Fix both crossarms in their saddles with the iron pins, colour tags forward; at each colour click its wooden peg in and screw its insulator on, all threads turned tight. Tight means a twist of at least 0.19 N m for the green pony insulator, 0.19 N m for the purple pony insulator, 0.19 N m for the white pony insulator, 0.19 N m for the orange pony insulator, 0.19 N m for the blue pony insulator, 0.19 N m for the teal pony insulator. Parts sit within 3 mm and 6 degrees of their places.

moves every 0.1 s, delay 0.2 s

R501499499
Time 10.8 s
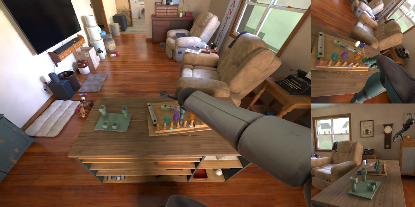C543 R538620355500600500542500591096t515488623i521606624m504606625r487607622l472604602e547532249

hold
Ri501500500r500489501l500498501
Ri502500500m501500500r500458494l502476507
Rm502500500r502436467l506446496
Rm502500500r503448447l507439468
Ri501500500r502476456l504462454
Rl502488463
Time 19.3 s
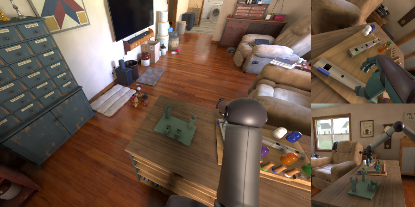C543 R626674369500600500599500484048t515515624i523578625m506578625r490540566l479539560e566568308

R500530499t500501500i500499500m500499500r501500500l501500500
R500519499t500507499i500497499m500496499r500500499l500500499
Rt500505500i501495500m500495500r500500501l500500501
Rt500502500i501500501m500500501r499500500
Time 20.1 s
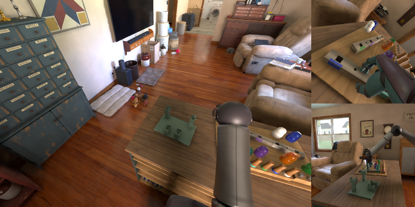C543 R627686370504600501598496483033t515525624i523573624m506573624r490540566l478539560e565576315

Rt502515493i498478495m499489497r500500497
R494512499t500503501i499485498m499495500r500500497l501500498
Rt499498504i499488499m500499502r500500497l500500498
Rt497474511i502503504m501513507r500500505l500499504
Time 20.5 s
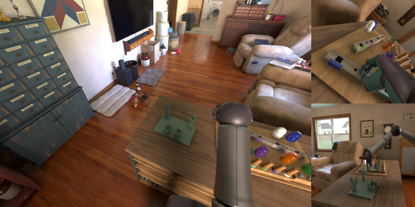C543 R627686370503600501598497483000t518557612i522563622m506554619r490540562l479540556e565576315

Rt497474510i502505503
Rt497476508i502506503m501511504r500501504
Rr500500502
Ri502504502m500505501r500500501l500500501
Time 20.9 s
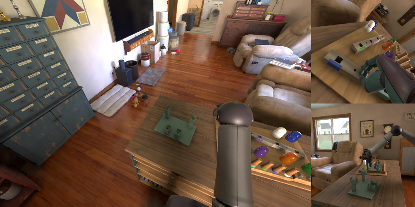C543 R628686370503600501598497483008t516539622i523563624m506560624r490540564l479539558e565576315

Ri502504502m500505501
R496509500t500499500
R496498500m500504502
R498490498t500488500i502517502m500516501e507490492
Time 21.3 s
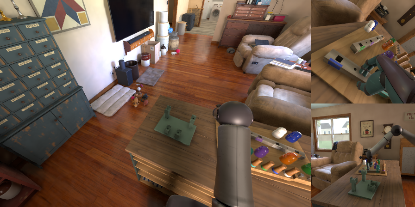C543 R627686370503600501598497483021t515529624i523565625m506564624r490540566l479539560e565576315

R502485496t500487500i502520500m500518500
R508483492i501517499m500512499
R510485490t500495500i499502499m500501500
R511490489i498495499m500496500
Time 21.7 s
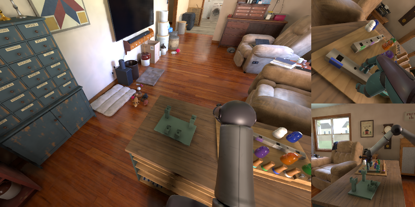C543 R626684369501600500599499483043t515520624i525579627m506578626r490540566l479539560e566574312

R512492489500501500500
R510494491i499497500
R507496493
Ri500499500
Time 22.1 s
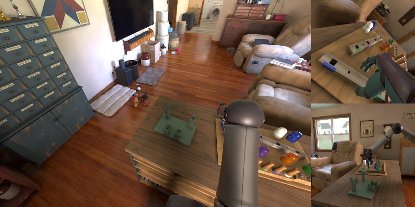C543 R629680366500600500599500483049t515515624i524580625m506579626r490540566l479539560e567570309

hold
hold
hold
R500513500
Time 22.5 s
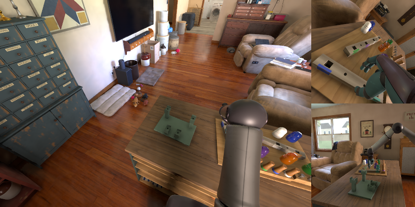C543 R631679364500600500599500483048t515515624i524578625m506579625r490540566l479539560e568569309

R500525500501499500500
R500532500t501507499i500497500m500496499r500500499l500500499
R500528500t500502500i500498500m500497500r499500500l501500500
R500517499t501509499i500495499m500495499r500500499l500500499
R500508499t500499500i500499500m500500501r500500501l500500501
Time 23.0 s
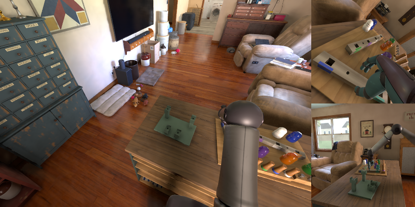C543 R631685365500600500599500483047t515516624i524578625m506578625r490540566l479539560e568573311

Rm500501500
Ri500496500m500496500
Ri500490500
Rt500503500i500499500m500498500r500500499l500500499
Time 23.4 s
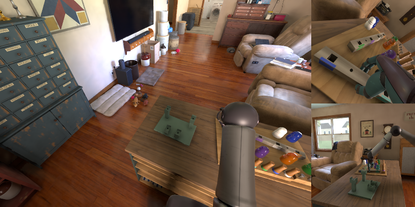C543 R631689365500600500599500484041t515519624i524575625m506576625r490540566l478539560e568576313

Rt501518497i499494499m500494498r500500498l501500498
Rt503534490i498488496m500487495r500500497l501500497
Rt504542483i498480494m499481493r500500497
Ri498480493m499481492r500500497l501500497
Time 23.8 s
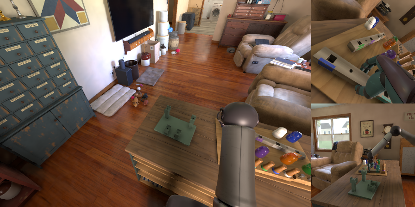C543 R631689365500600501599500484035t515521624i524571625m506571625r490540566l478539559e568576313

R500499499t504541483i498477493m499479492r500500497
Rr500500497l501500498
Rr500500497l500500498
Rt505540483i497478493l500500498
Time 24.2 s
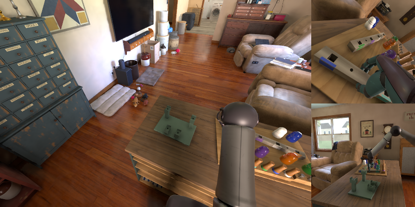C543 R631689365500600501599500484032t515524624i524570625m506571624r490540562l479539556e568576313

Rt504539484i497480493m499481492r500501497l500500498
Rt504537485i498481494m499482493l500501498
R500491499t504535486
R500476499t504535487m499483494r499501499l500501499
R497457500500499500500i498482495r499501499l500501499
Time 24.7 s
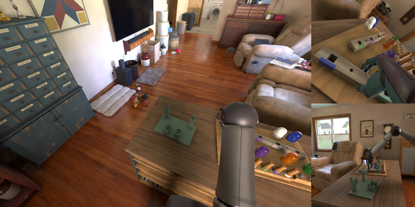C543 R631689365500600501599500484032t515524624i524570625m507570625r491541558l479540552e568576313

R491441499500497500500e496464476
R482435501500494500500r500501499l500501499
R471436501500490500500t504534488l500501499
R458444503500485500500t504533488m499483494r500502499
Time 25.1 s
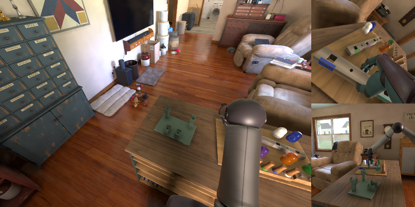C543 R629676365500600501599500485032t515524624i524570625m507571625r490541557l478541551e567569308

R447453504500481500500i498483495
R440462504500479500500
R435471505499477500500
R432478505499476501500
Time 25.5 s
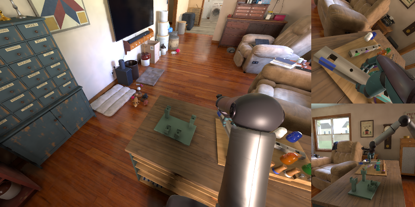C543 R616658366500600501600500502032t516523624i524570625m507570625r490543556l478542551e561555298

R431484505500475501500e483481477
R431488505500475501500e485484479
R430491505500475500500e486487482
R430493505500475500500
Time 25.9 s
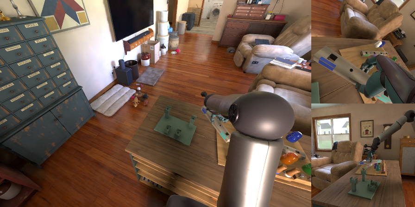C543 R594651369500600500596500529032t516523624i524570625m506570625r490543556l478542551e553547289

R430494505500475500500
R430497505500475501500
R430500505500475501500
R430506505501475501500
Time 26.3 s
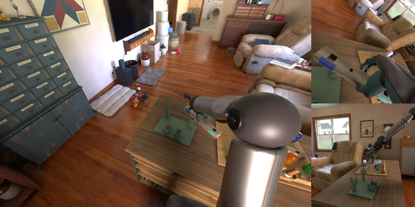C543 R570649371500600500583500555032t516523624i524570625m506570625r490543556l478542551e548543284

R431514505501475500500
R436525504500477500500
R444537504500480500500
R457545503500485501500
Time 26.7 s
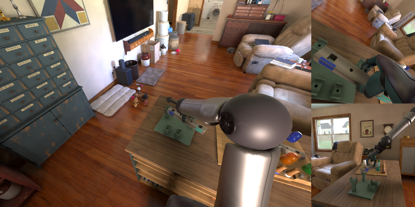C543 R548652374500600500564500576032t516523624i524570625m506570625r490543556l478542551e543543283

R472549501500490501500e479523528
R486540500e483520522
R494525499e489513514
R499509498501499500500e495506506
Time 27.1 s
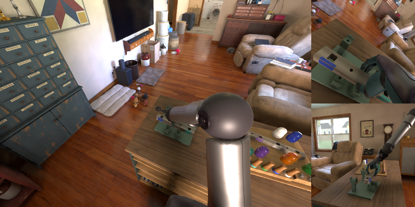C543 R534667375500600500551500586032t516523624i524570625m506570625r490543556l478542551e536548290

R500501498
hold
hold
R501506498500500499500
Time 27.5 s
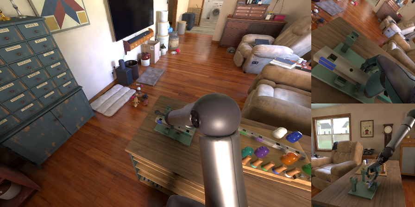C543 R533671375500600500550500587032t516523624i524570625m506570625r490543556l478542551e534551294

R501514498499500498500
R501518498
R501518498
R501514499
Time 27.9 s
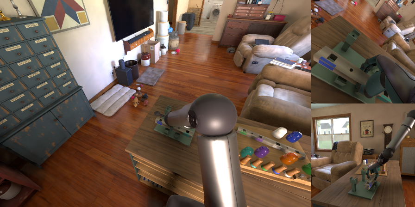C543 R533674375501600500549500587032t516523624i524570625m506570625r490543556l478542551e533552295

R501511498
R501506499
hold
hold
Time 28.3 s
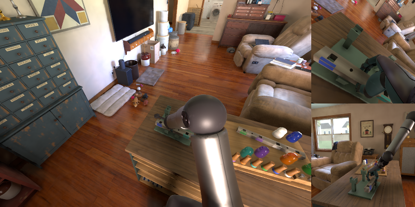C543 R533679375501600499549500587032t516523624i524570625m506570625r490543556l478542551e530556298

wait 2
Rt502525493i498487497m499488496
Rt501509498i499496499m500496499
Rt500499500i500501500m500501500
Rt500497500i500503500m500503500
Rt500496500i500505500m500505500
Rt500492500i500509500m500509500r500498504l500498504
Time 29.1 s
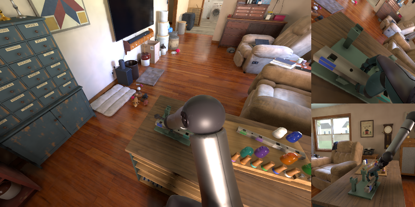C543 R533679375501600499549500587035t516521624i524572625m507572625r490543556l478542551e530556298

Ri500505500m500505500r500499503l500499503
Rt499497500r500498507l501498506
R500499499r500499504l501500503
Rr500500504l500500503
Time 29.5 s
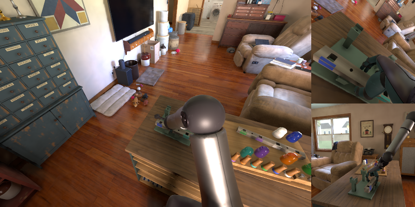C543 R533679375501600499549500587050t516514624i524579625m506579625r490542559l478540554e529556298

R500496499t500501500r500500502l500500502
R500484499r500500502
R503468498r500500502
R515456497r500500502l501500501
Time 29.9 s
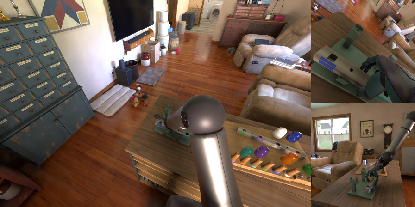C543 R533679375501600499550500587049t515515624i524579625m506579625r490541564l478540558e530556298

R530451495500501500500r500499501
R547458493r500499501
R558468492l500499501
R566480492
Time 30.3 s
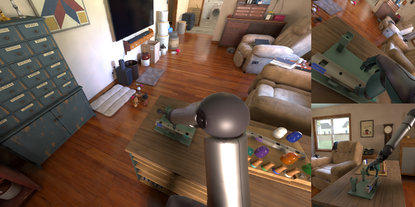C543 R539666374502600499550500587049t515515624i524579625m506579625r490541566l479540559e536549292

R569488491500501501500
R570494491
R571498491
R571500491501501500500e535500497
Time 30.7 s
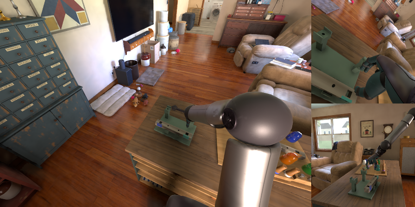C543 R559659372501600499551500586049t515515624i524579625m506579625r490540566l479539560e546544285

R571501491
R571502491
R571502491500501500500
R571502491
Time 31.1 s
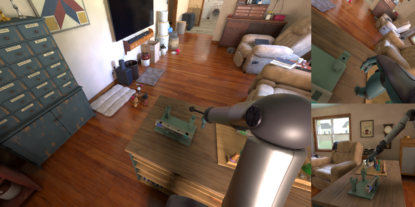C543 R583659369501600500551500586049t515515624i524579625m506579625r490540566l479539560e558544284

R571502491500501500500
R571502490
R571502490501501500500
R571502490
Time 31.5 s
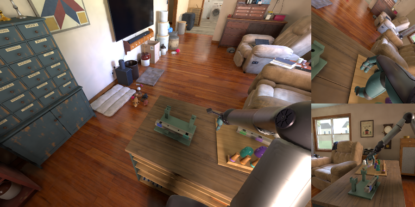C543 R606661366501600499552500585049t515515624i524579625m506579625r490540566l479539560e573546281

R571502491501501500500
R571502491e556528477
R570503491500501500500e554531476
R570503491e551534476
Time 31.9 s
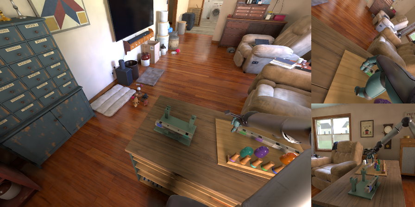C543 R629661363501600500553500585049t515515624i524579625m506579625r490540566l479539560e590552275

R570502491500501500500e547536478
R570503491501501500500
R570503491501502500500
R570505491
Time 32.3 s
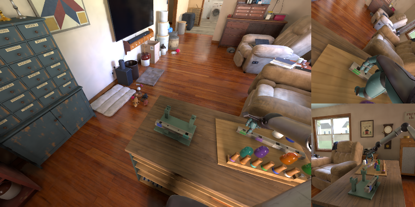C543 R652662360500600499554501584049t515515624i524579625m506579625r490540566l479539560e607562267

R570505491
R569508491
R567510491500501500500
R556515492
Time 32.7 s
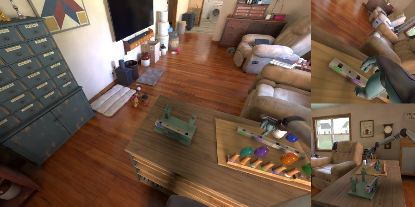C543 R675664358500600500555500584049t515515624i524579625m506579625r490540566l479539560e619576263

R543517494
R524514496
hold
hold
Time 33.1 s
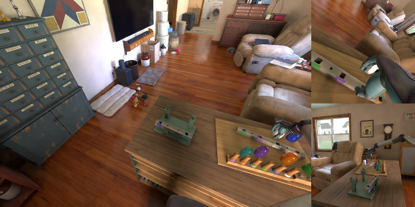C543 R693669355499600500555501583049t515515624i524579625m506579625r490540566l479539560e626592264

R500499500
hold
R499499500
R498507500
R498521500e503514501
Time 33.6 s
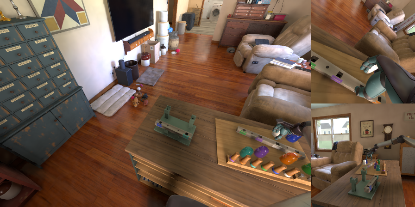C543 R695671355500600500555500583049t515515624i524579625m506579625r490540566l479539560e627596265

R498535500e504522502
R498543500e505527504
R499542500t500503500i500498500m500499500
R499535500t501511499i499495500m500495499r500500498l500501498
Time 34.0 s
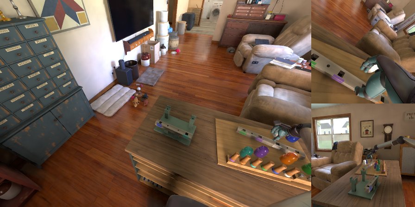C543 R695676355500600500555500583049t515515624i524579625m506579625r490540566l479539560e628599265

R499524500t500505500i500498500m500498500r500500499l500501500
Rt501512498i499493499m500493499r500500498l501501498
Rt499496501i500501500m500501501r500500501l501500501
hold
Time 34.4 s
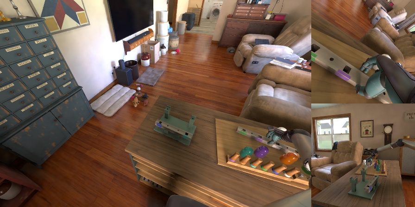C543 R695689355500600500555500583040t515521624i523575625m506575625r490540565l478539558e629606267

Rt500505500i500497500m500497500
Rt502525493i499487497m499487496r500501498l500500498
R499499499t504541485i498479495m499480493r500500497
Rt500507498i500497499m500497499r499500500l500500501
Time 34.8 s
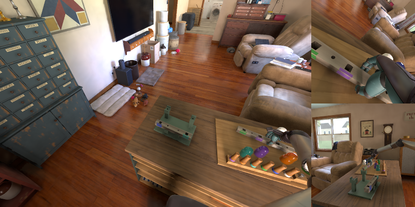C543 R695690355500600500555500583041t515519625i523575625m506575625r490540566l479539559e629607267

Rt502523494i499489498m500489497r500500499l500500499
Rt504537485i499481495m499481493r500501498l500500498
Rt505542481i498478494m499479492r500500497
Rt505542481i498477494m499478492r500500497l501501498
Rr500500497l501501498
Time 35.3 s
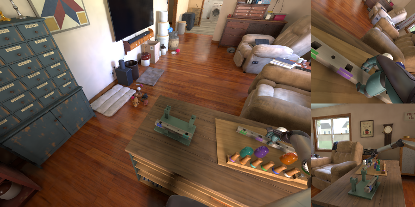C543 R695690355500600500556500583032t515525624i523572625m506572625r490541563l479539557e629607267

Ri498477493l501501498
Ri498478493r500501497l500500498
Rt504540483i498480494m500480493l500500498
Rt504538484i498481494m500482493r500501497l500500498
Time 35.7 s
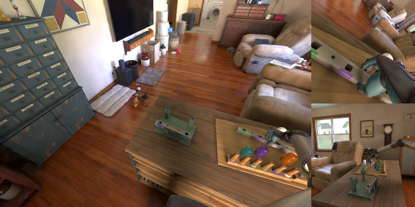C543 R695690355500600500556500583032t515525624i524571625m506571625r490541560l479541554e629607267

Rt504536485l500501498
R498499500t503535487i498482495m499483494r500501498
R497499501t503534487i498483495
Rm499484494r499501499
R498499500t504533488i498484496
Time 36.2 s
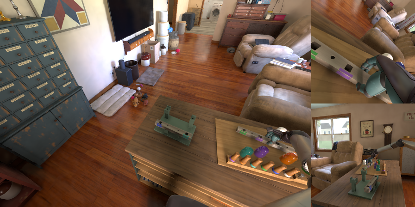C543 R695690355500600500556500583032t515525624i524571625m507571625r490542556l478541551e629607267

hold
hold
R499483499
R497467500
R487450503
